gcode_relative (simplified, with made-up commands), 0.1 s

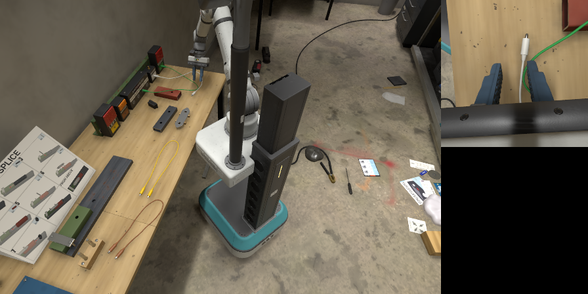R 517 -54 87, -28 36 -89, 80 60 -1, 30. Base. Camera -565 578 985, 51 -37 -77, -60 -80 -2

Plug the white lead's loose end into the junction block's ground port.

G91 G1 X-0.7 Y3.4 Z-6.5 A0.0 B0.0 C-1.9 S21.0
